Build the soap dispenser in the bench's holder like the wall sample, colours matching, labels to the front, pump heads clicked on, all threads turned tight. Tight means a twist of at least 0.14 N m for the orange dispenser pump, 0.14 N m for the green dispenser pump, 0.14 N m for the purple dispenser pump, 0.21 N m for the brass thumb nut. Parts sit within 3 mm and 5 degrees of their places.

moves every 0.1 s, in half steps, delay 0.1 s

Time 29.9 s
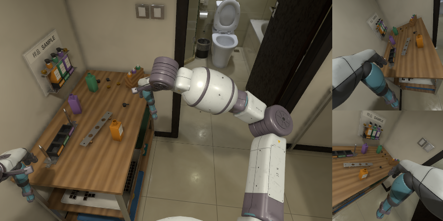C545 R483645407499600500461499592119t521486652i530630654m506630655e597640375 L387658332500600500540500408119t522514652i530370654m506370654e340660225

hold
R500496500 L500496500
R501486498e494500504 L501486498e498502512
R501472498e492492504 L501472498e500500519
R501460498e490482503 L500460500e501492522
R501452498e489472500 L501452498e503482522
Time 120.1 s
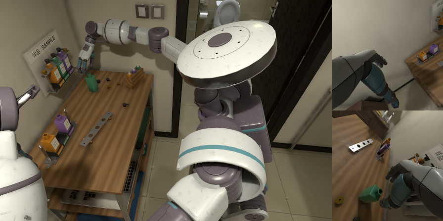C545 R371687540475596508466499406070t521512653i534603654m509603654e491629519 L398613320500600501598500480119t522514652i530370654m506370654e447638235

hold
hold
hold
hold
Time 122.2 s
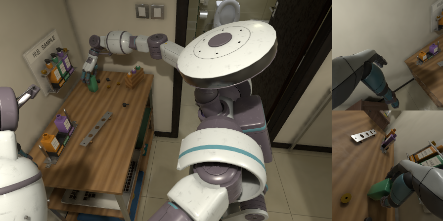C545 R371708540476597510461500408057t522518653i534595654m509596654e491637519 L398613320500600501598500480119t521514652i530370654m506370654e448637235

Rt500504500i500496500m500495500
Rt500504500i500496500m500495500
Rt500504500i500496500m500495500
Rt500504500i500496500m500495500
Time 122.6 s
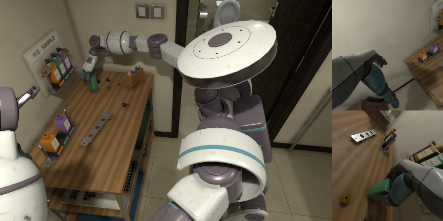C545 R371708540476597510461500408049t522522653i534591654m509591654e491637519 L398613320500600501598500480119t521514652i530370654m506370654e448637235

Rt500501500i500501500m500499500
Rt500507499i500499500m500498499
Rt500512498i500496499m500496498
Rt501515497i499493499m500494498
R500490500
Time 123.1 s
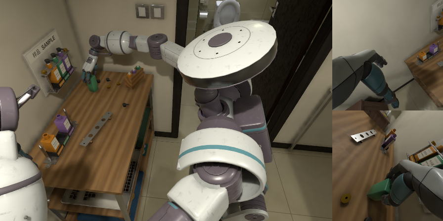C545 R371708540476597510461500408046t522524653i534590654m509590654e491637519 L398613320500600501598500480119t522514652i530370654m506370654e448637235

R500472500t501514498i499492499m499492498
R500454500
R501446498
R501458498500502500500
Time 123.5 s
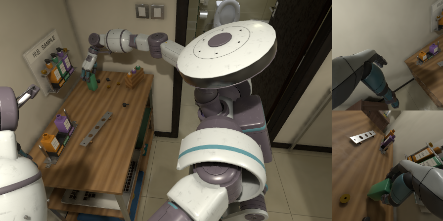C545 R371703540476597510461500408045t522524653i533590655m509589654e492636519 L398613320500600501598500480119t521514652i530370654m506370654e448637235

R501478498
hold
hold
R499500502
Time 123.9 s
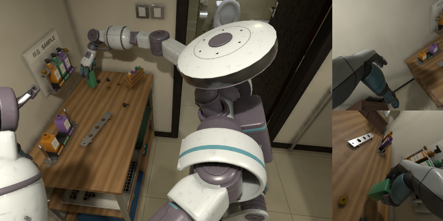C545 R371698540476597510460500408045t522524653i533589655m509589654e493633520 L398613320500600501598500480119t522514652i530370654m506370654e448637235

R500496500500502500500
R503484492500510500500e521482514
R506470483500520500500
R511468470500534500500
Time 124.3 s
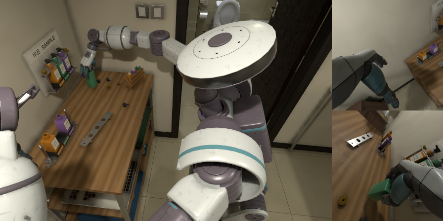C545 R371697540477597511458500409045t522524653i533589655m509589654e494632521 L398613320500600501598500480119t521514652i530370654m506370654e448637235

R516476463500546500500
R516486455500554500500
R516492450499558502500e570458530
R514500450499558502500
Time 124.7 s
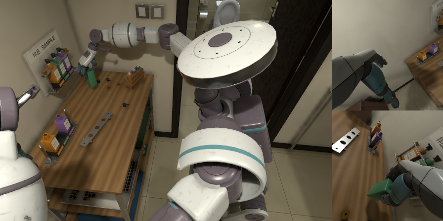C545 R374692533482597518433501426045t522524653i533589655m509589654e508626528 L398612320500600501598500480119t521514652i530370654m506370654e448637235

R514502454499556502500
R514506456499552502500
R513506458499550502500
R513506458500552500500e502488501
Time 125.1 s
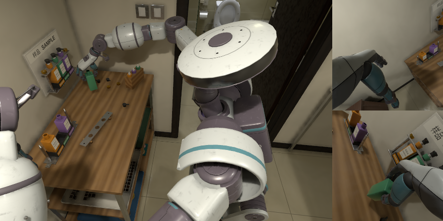C545 R377692524489597523410500456045t522524653i533589655m509589654e516618532 L398613319500600501598500480119t521514652i530370654m506370654e448637235

R514506456501554498500e500508500
R513504454500558500500e488524498
R513502454500562500500e479514493
R515508452500564500500e464506487
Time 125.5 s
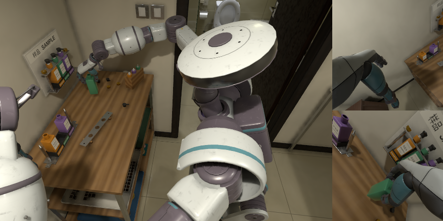C545 R380693516498597526400500492045t522524653i533589655m509589654e516618532 L398612320500600501598501480119t521514652i530370654m506370654e448637235

R513504452502564501500e454494481
R513508452503564499500e443494475
R513504452503564499500
R513506452501564498500
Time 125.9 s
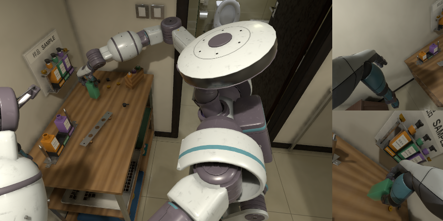C545 R383694506508597524406499535045t522524653i533589655m509589654e508619529 L398613320500600501598500480119t521514652i530370654m506370654e448637235

R515510452501564498500
R514510454501562498500e431502462
R514516456501556496500e435500462
R514522462501550496500e438494460
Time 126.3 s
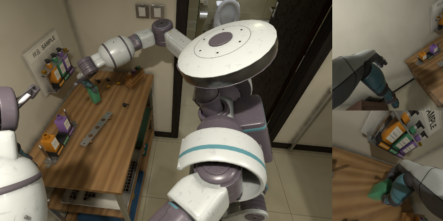C545 R387696497517597518430499571045t522524653i533589655m509589654e496619522 L398612320500600501598500480119t521514652i530370654m506370654e448637235

R510534472501538496500e452500468
R509546480501528496500e461512473
R505548491501516498500t500515498e475518482
R499540496
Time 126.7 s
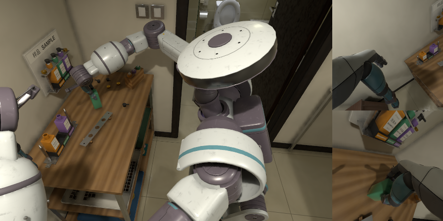C545 R389703490522597512454499589045t522524653i533589655m509589654e486621515 L398612319500600501598500480119t522514652i530370654m506370654e448637235

R502526501
hold
hold
hold
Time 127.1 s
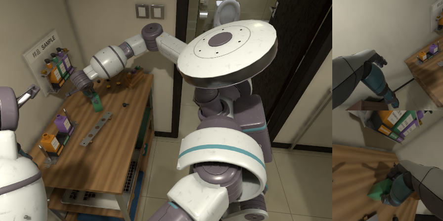C545 R389708490523597512455499589045t521524653i533589655m509589654e485622515 L398613320500600501598500480119t522514652i530370654m506370654e448637235

hold
Rt500507499i500497499m500497499
Rt501500500i500499500m500499500
Rt500499500i500501500m500501500
hold
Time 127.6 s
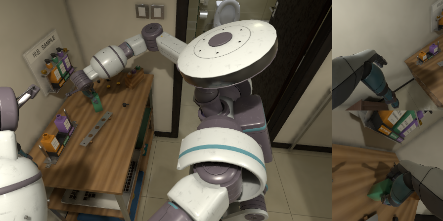C545 R389708490523597512455499589047t521522654i533590655m509590654e485622515 L398613320500600501598500480119t522514652i530370654m506370654e448637234

Rt500499500i500501500m500501500
Ri500502500m500501500
Rt500496500i500506500m500505500
Rt500493500i500508500m500509500
Rt500491500i500510500m500511500
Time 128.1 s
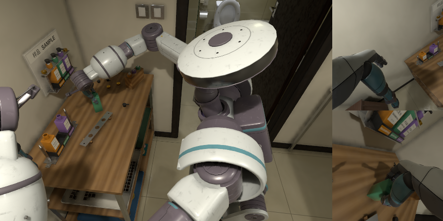C545 R389708490523597512455499589054t521519654i533594655m509594654e485622515 L398613320500600501598500480119t521514652i530370654m506370654e448637234

Rt500494500
hold
hold
R498486499
R498456499
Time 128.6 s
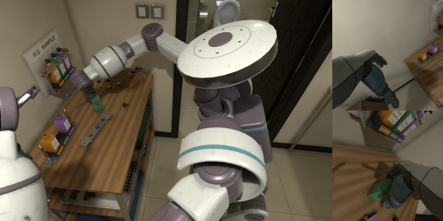C545 R389708490523597512455499589070t521512654i533603655m509603654e485622515 L398613320500600501598500480119t522514652i530370654m506370654e448637234

R500428500
R502412501e512462507
R502422501498492499500e516460508
R500440500497476501500
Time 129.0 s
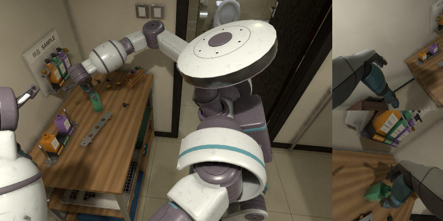C545 R389696490522597512454499589070t521512654i533603655m509603654e487618516 L398613320500600501598500480119t521514652i530370654m506370654e448637234

R502466501496460505500
R504488499495448507500
R504494501493442508500
R504496499491438507500e576506542
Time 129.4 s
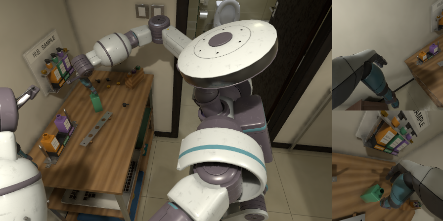C545 R389687490517597515435500576070t521512654i533603655m509603654e495614521 L398613319500600501598500480119t521514652i530370654m506370654e448637234

R504498501489438507500
R504498499489440507500
R502496501487440506500e566508528
R502498501488438504500
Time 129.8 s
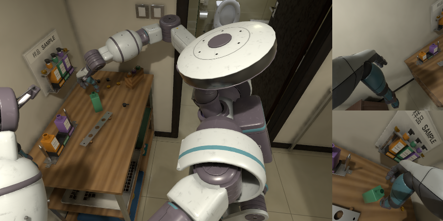C545 R389687490507599515409500542070t521512654i533603655m509603654e509616529 L398613319500600501598500480119t521514652i530370654m506370654e447638235

R501498503487438502500
R503502503487440502500
R501500504487440502500
R499500502487440500500
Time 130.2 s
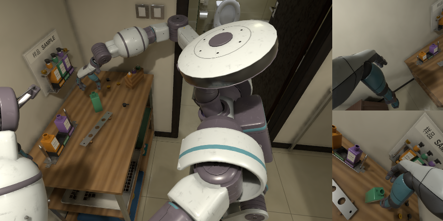C545 R390686490501600509400501501070t521512654i533603655m509603654e519618533 L398613320500600501598500480119t521514652i530370654m506370654e448637234

R499502504488444498500e506506502
R499508502488450498500
R499516502492462499500
R500530500494478498500
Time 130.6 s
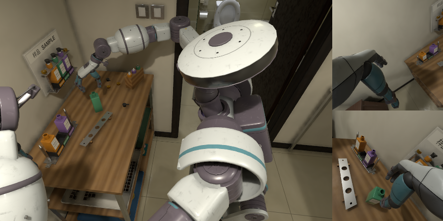C545 R390686490499600502407500463070t521512654i533603655m509603654e521619533 L398612320500600501598500480119t522514652i530370654m506370654e448637234

R500530500
R498518499
hold
hold
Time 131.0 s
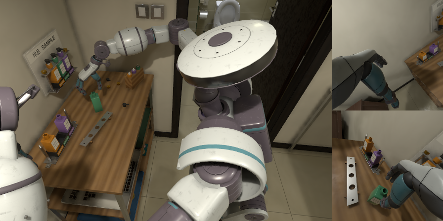C545 R389691490500600500411500454070t521512654i533603655m509603654e520622533 L398613320500600501598500480119t521514652i530370654m506370654e448637234

R502500501
hold
hold
R502522501
R503544503502498501500
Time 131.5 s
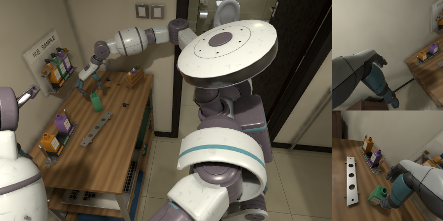C545 R390691490500600500411500455070t521512654i533603655m509603654e520622533 L398612320500600501598500480119t521514652i530370654m506370654e448637234

R503562503
R501560503e496514499
R502558501e496512499
R502546501e496510499
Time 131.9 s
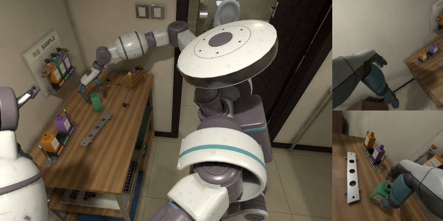C545 R390702490500600500411500454070t521512654i533603655m509603654e519626533 L398613320500600501598500480119t521514652i530370654m506370654e448637234

R502528501
R500508500
hold
hold
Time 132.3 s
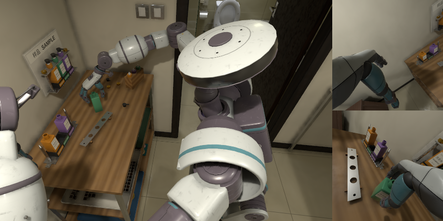C545 R390708490500600501411500454070t521512654i533603655m509603654e518627533 L398612320500600501598500480119t521514652i530370654m506370654e448637234

Rt501505500i500497500m500497500
Rt501507500i500495500m500495500
hold
Rt500504500i500495500m500495500
Rt500503500i500495500m500495500
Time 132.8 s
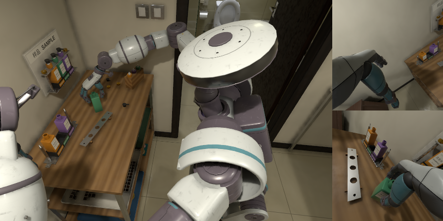C545 R390708490500600501411500454059t522519654i533598655m509599654e518627533 L398613320500600501598500480119t522514652i530370654m506370654e448637234

Rt500503500i500495500m500495500
Rt500504500i500495500m500495500
Rt500504500i500495500m500495500
Rt500504500i500495500m500495500
